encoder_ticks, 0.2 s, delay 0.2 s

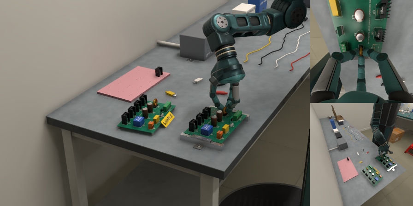R joints -43 -14 112 40 -95 94, 191 201 44, 1 2 -100, 68 -73 0, 9, tips 0 -14 153, 9 5 154, -12 7 154. Torso joints 780. Base. Camera -13 1522 763, 27 -84 -47, -96 -29 -4
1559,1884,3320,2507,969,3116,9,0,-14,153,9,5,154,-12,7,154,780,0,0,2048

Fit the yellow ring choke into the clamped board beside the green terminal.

1559,1884,3319,2506,969,3116,21,0,-23,152,15,8,153,-16,9,152,780,0,0,2048
